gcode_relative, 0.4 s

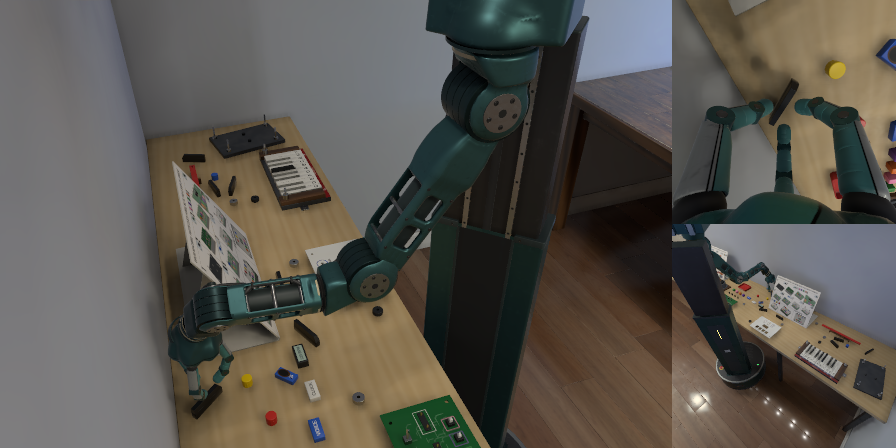R 389 -400 63, -2 -2 -100, 7 100 -2, 31, tips 0 -24 153, 20 12 152, -21 12 153. Base. Camera 917 199 954, -71 -40 -58, -47 88 -3

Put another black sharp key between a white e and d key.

G91 G1 X0.7 Y0.5 Z-1.1 A0.3 B0.0 C0.1 S30.6
